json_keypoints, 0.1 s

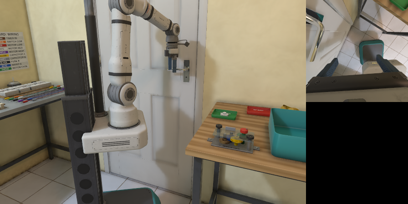R 358 249 1042, 0 0 -100, 0 -100 0, 110. Base. Camera 79 -1021 1236, 12 95 -29, 99 -13 -2
{"arm": {"points": [357.9, 249.6, 1162.3, 357.9, 314.3, 1042.1, 357.9, 184.3, 1042.5]}, "base": [0.0, 0.0, 0.000]}

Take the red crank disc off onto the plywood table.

{"arm": {"points": [361.9, 244.1, 1162.3, 361.7, 309.1, 1042.3, 361.7, 179.1, 1042.2]}, "base": [11.3, 0.3, -0.112]}
